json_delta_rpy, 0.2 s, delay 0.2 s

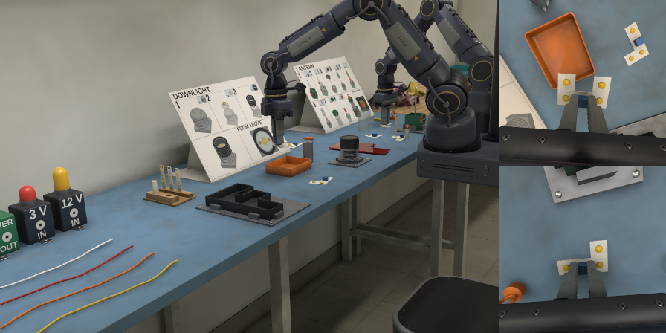R 508 -372 18, 0 0 -100, 15 99 0, 13. L 472 440 118, -1 0 -100, -89 46 0, 13. Base. Camera -459 1728 486, 61 -75 -27, -79 -62 -6

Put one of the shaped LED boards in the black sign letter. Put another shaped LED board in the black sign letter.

{"right": {"grip": 0.06}, "left": {"position": {"x": -9.2, "y": 46.8, "z": 0.3}, "rotation": {"roll": -0.1, "pitch": 0.3, "yaw": 4.9}, "grip": 0.06}}
